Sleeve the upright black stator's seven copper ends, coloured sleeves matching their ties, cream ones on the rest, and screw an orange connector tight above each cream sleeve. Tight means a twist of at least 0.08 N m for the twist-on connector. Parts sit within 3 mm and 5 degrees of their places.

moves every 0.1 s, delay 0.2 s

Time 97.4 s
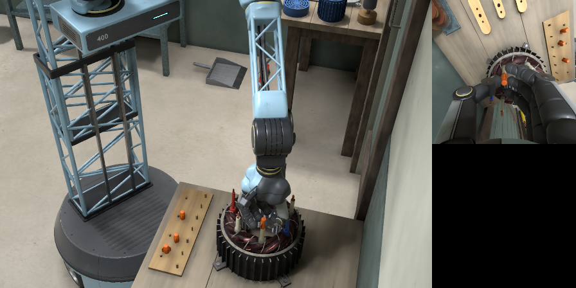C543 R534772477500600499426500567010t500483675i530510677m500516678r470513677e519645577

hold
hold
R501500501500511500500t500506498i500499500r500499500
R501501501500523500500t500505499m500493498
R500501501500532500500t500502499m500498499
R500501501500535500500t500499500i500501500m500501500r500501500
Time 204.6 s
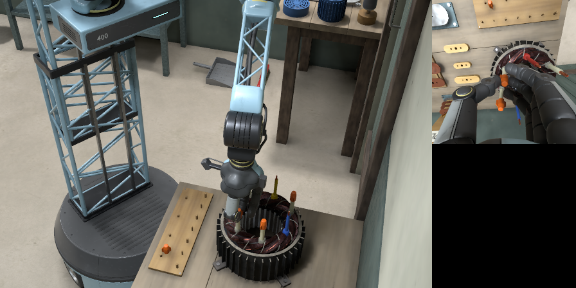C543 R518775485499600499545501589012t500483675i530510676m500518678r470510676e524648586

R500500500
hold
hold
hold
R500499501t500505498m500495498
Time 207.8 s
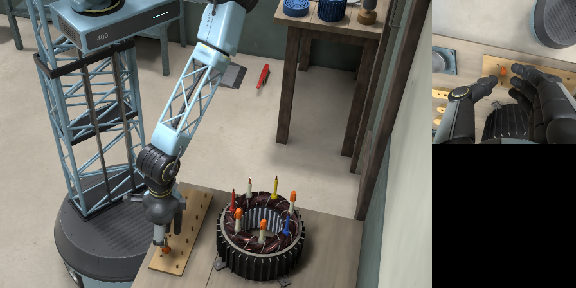C543 R467811493500600500514500599025t500475676i530523678m500524678r470523678e511657558

R500501499
hold
hold
hold
R500505500
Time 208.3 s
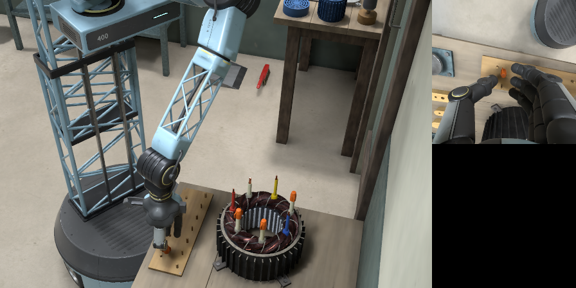C543 R467812493500600500514500599025t500475676i530523678m500524678r470523678e511659558

R501511500
R500516500500499500500
R500516499t500503500i500498500m500498500r500498500
R500513499t500506500i500495500m500495500r500495500
R500508499
R500504500t500506500i500495500m500495500r500495500
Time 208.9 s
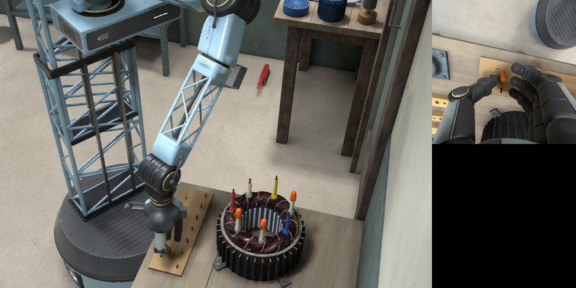C543 R468819492500600500513500599022t500477676i530521678m500522678r470521678e511664556

Rt500505500i500495500m500495500r500495500
Ri500495500m500495500
Rt500503499i500499500m500499500r500499500
Rt500505498i500499499m500498499r500499499
Rt500507497i500499499m500497498r500498499
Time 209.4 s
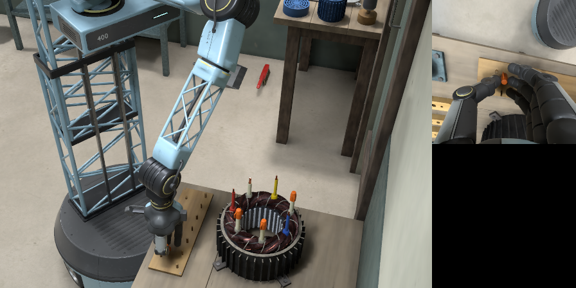C543 R468820492500600500513500599012t500482677i530515678m500517679r470515678e511665556

R500498500m500496498
R500491500m500495498
R500482500500498500500t500505498i500498500m500493498r500498500
R500472500500489500500t500505498
R500463500500478500500
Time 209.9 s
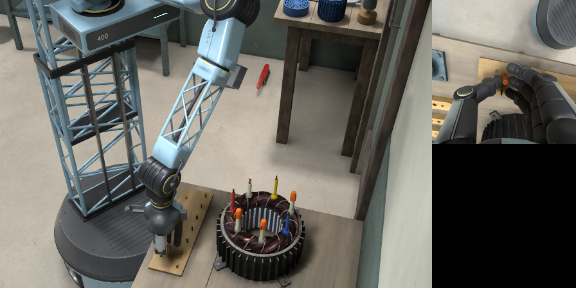C543 R468818492500600500513500599011t500485675i530514677m500519678r470513677e511662557

R501454501501468500500i500499499m500492497
R503447502501461500500
R506444502500458500500e499457520
R509445504500458501500e498457523
R514447506500458501500e496456525
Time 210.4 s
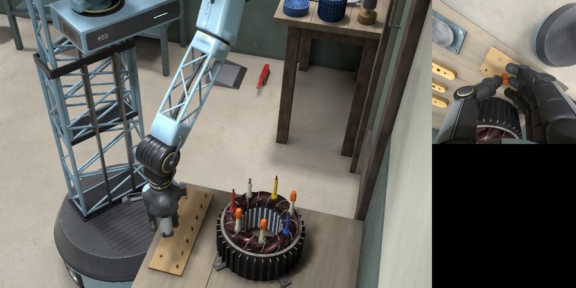C543 R469792493501600500456501590010t500485675i530512676m500518678r470512677e510642564

R519449508501458501500e495456527
R525453510501458501500e496460529
R533459513501458500500e496464530
R540468516500458500500
R545477519500458500500
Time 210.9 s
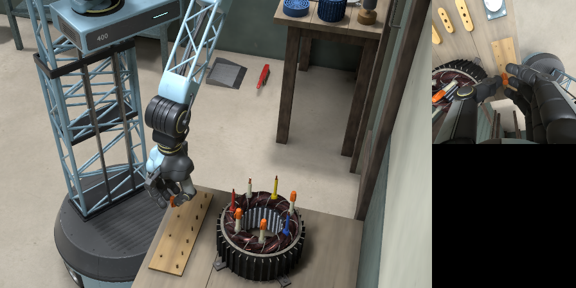C543 R478769497500600500409500541010t500485675i530512676m500518678r470512677e508619578

R549487521500458500500
R552495521501459500500
R551499520501459500500
R549501519500460500500
R545502518500464500500
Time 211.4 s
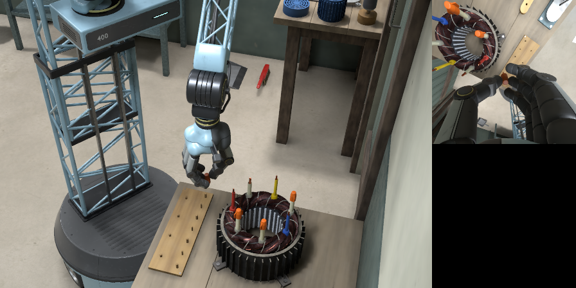C543 R506760508500600500409500458010t500485675i530512676m500518678r470512677e508610591

R540503516500469500500
R532506513500475499500
R526507511500480499500
R516509507500489499500
R509511504
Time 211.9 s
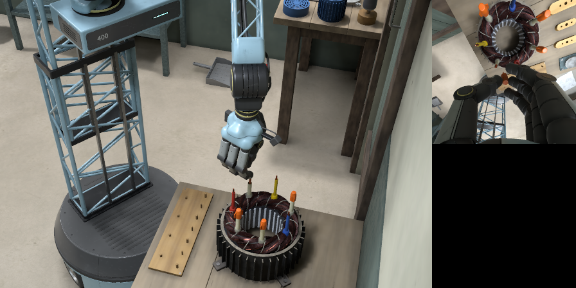C543 R525763516500600500443499418010t500485675i530512676m500518678r470512677e509610595

R502509501500500500500
R500504500
R499501500
hold
hold
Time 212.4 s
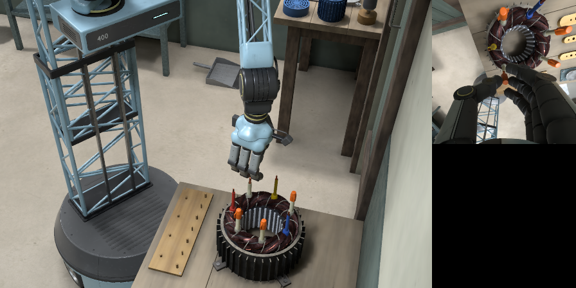C543 R528766517500600500446499416010t500485675i530512676m500518678r470512677e510612594

R500500500
hold
R500502501
R499504502
R498506502
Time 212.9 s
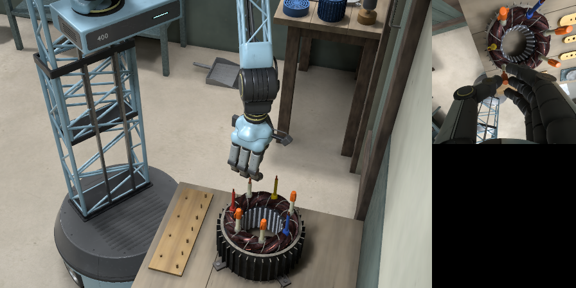C543 R527767517500600500446500416010t500485675i530512676m500518678r470512677e510613594

R499506501e503504500
R499505500e504505500
R500505500
R500505500t500505499m500491497
R500506500
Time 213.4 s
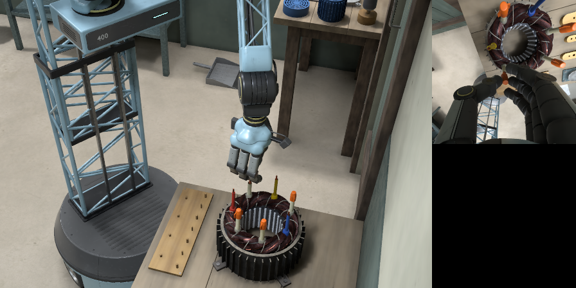C543 R527770518500600500446500416010t500485675i530512676m500518678r470512677e512614594

R500505500
R500505500
R499505500
R499506500t500504499i500500501m500492498
R500500500t500503499m500493498
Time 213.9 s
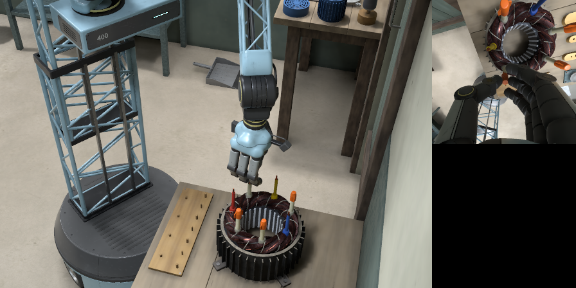C543 R527772518500600500446500416010t500485676i530512676m500518678r470512677e512616593

hold
hold
R499500500
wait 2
R500501499500516500500t500503499i500501500m500494498r500501500
R500501499500533500500t500502499
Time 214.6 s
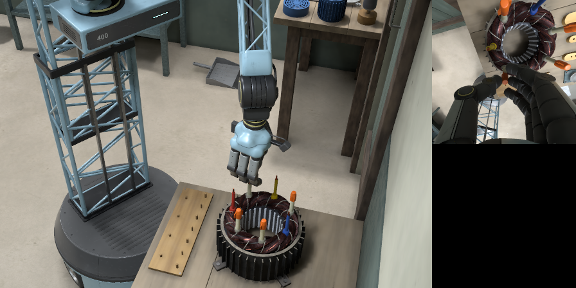C543 R527772518500600500446499416010t500484676i530512677m500518678r470512677e512616593

R500501500500543500500m500495499
R500501500500547500500i500501500
R500501500500548499500t500504499e515517518
R500501500500547499500m500494498e517521520
R500501500500546500500
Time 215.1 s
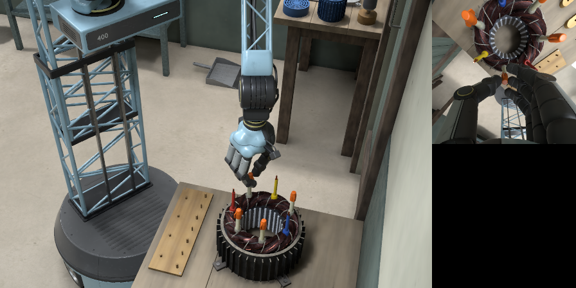C543 R527772517500600500404500474011t500484676i530513677m500517678r470513677e519622600

R500501500500546500500i500499500
R500501500500546500500m500495498
R499501500500545500500
R500501500500545500500i500501500
R500501501500545500500t500502499i500501500m500497499
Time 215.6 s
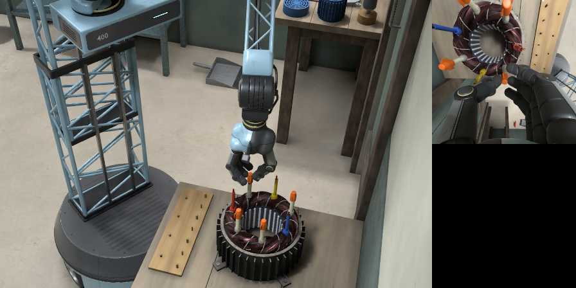C543 R527772517500600500415500553010t500484676i530512677m500517678r470513677e525631608

R499501501500544500500t500501500i500501500m500499500
R499501501500543500500t500499500m500501500
R500501500500535500500t500499500i500501500r500501500
R499500500500524500500t500499500m500502500r500502500
R499497500500507500500t500499500i500502500r500503500e502503505
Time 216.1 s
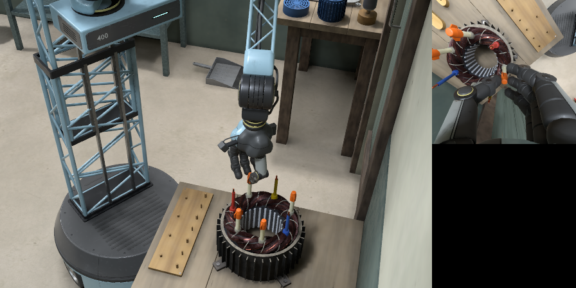C543 R527772517500600499474500597013t500482677i530513677m500518678r470513677e528637612

R500495501500490500500t500495500i500505500m500505500r500505500
R500496501500473500500t500493499i500506500r500506500
R500498500500462500500t500495499m500503500r500505501
R500499500500457500500i500504501m500499500
R500499500500457500500t500500499r500502501
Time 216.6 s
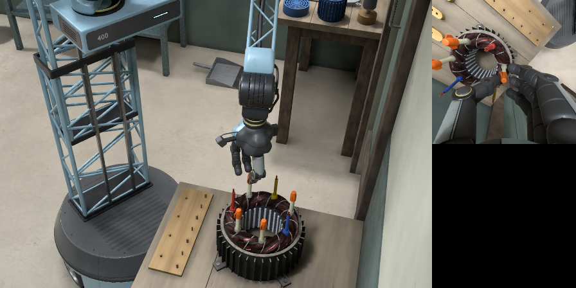C543 R527771517500600499458501591022t500478676i530518677m500523678r470518677e527635612

R500499500500456500500t500501500
R500500500500455500500r500501500
R500500500500455501500e492488490
R500500500500455501500
R500499500500455500500
